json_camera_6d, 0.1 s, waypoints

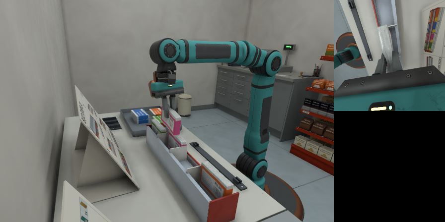R 11 11 753, 9 97 21, -90 17 -40, 16. Base. Camera 455, 3 -94 -33
{"arm": {"position": [0.011, 0.011, 0.753], "rotation": [0.423, 0.157, -0.893, -0.902, 0.172, -0.397], "gripper": 0.016}, "base": [0.000, 0.000, 0.000]}

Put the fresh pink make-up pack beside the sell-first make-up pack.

{"arm": {"position": [0.006, 0.030, 0.745], "rotation": [0.380, 0.107, -0.919, -0.918, 0.164, -0.361], "gripper": 0.015}, "base": [0.000, 0.001, 0.000]}
